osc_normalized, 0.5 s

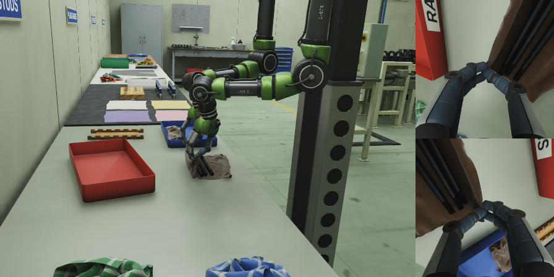R 406 -96 894, 38 -4 -92, 89 -25 38, 0, tips 0 -5 145, 12 4 146, -12 5 146. L 410 80 894, 37 5 -93, -90 -23 -37, 0, tips 0 5 145, 12 -4 147, -12 -4 147. Base. Camera 637 1257 1316, -22 -93 -29, -98 21 4

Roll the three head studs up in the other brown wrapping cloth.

[-0.156, 0.003, -0.019, -0.028, -0.190, 0.026, 1.00, 0.000, 0.000, 0.000, 0.000, 0.000, 0.000, 0.000, 0.000, 0.000, -0.172, -0.003, -0.016, 0.021, -0.181, -0.014, 1.00, 0.000, 0.000, 0.000, 0.000, 0.000, 0.000, 0.000, 0.000, 0.000, 0.000, 0.000, 0.000]
